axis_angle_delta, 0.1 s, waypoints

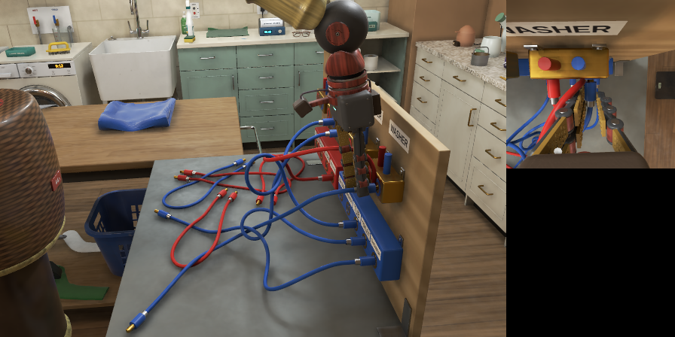R 829 -265 267, 17 0 -99, 3 -100 1, 16. Base. Camera 594 -994 664, 5 90 -44, 100 -8 -4

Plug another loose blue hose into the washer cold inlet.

position: 1.4 -0.3 0.0; rotation: 0.96 -0.28 -0.10 10.2; gripper: 0.0
base: 0.0 0.0 0.0
